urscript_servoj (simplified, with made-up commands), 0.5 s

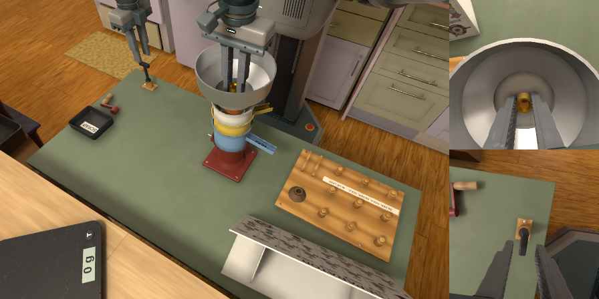R joints 105 73 -103 136 -86 88 -27, 410 -355 131, 0 0 -100, -100 0 0, 32. L joints 119 23 -102 104 115 -85 77, 542 60 281, 0 0 -100, 2 -100 0, 21. Torso joints 530. Base. Camera 970 275 716, -51 -28 -82, -50 87 2
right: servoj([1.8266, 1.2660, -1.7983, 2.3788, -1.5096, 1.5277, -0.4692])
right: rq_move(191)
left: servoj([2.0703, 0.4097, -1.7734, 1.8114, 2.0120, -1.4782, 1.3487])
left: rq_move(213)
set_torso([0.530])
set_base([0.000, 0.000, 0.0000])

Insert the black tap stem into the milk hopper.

right: servoj([1.7495, 1.2638, -1.8270, 2.3767, -1.5992, 1.4729, -0.4645])
left: servoj([2.0456, 0.4122, -1.7846, 1.8319, 1.9827, -1.4547, 1.3633])
left: rq_move(236)
set_base([0.000, 0.000, -0.0002])
